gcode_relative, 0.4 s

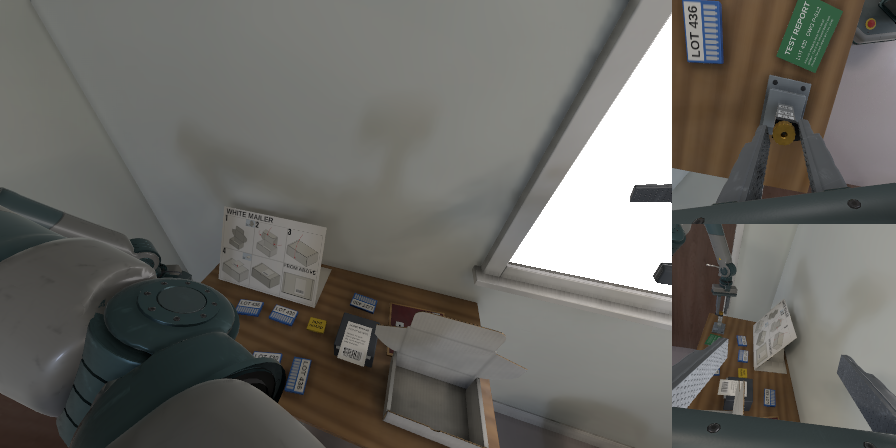R 543 -59 600, -18 93 -33, 95 25 19, 128. L 70 648 127, 0 0 -100, -68 -73 0, 35. Base. Camera 115 62 781, 56 55 -62, 70 -71 0

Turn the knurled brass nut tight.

T2 G91 G1 X0.4 Y0.2 Z0.1 A-0.1 B0.2 C47.1 S34.6
